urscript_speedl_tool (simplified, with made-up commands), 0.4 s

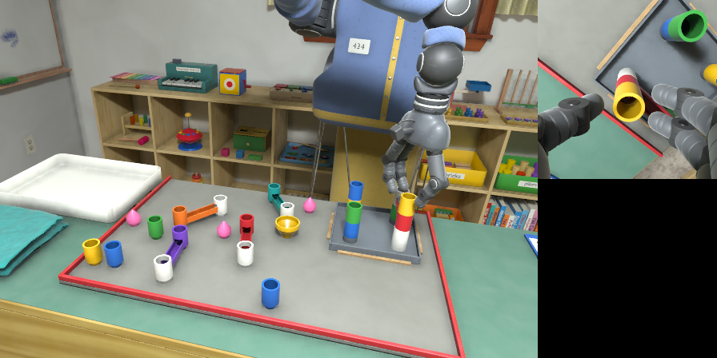R 310 380 727, -1 100 2, -41 -2 91, 45, tips 0 -35 176, 15 33 178, -15 33 178. Base. Camera 548, 1 44 90, 100 -3 0

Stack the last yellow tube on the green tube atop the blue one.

speedl(in_tool([0.194, 0.067, -0.012, 0.01, 0.00, 0.15]), a=5)
rq_move(179)
set_thumb([0.000, 0.000, 0.000])
set_index([0.000, 0.000, 0.000])
set_middle([0.000, 0.000, 0.000])
set_base([0.000, 0.000, 0.000])
